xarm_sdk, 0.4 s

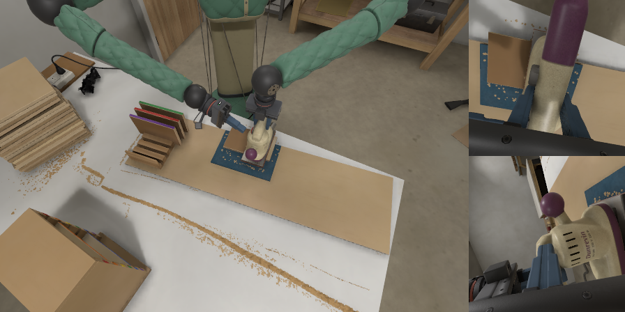R 802 -29 973, 61 76 -23, -14 -18 -97, 0. L 780 46 960, 0 1 -100, 44 90 1, 34. Base. Camera 1306 -76 1669, -49 1 -87, 8 100 -3
right.set_servo_cartesian([802.2, -29.4, 973.3, -103.0, -0.1, -38.9])
right.set_gripper_position(0)
left.set_servo_cartesian([780.1, 45.6, 960.4, 179.6, 0.0, 154.0])
left.set_gripper_position(266)
base.move(0.0, 0.0, 0.0)

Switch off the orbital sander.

right.set_servo_cartesian([797.9, -37.8, 972.6, -103.1, -0.1, -38.9])
left.set_servo_cartesian([773.2, 35.6, 954.7, 180.0, -0.5, 153.9])
left.set_gripper_position(189)
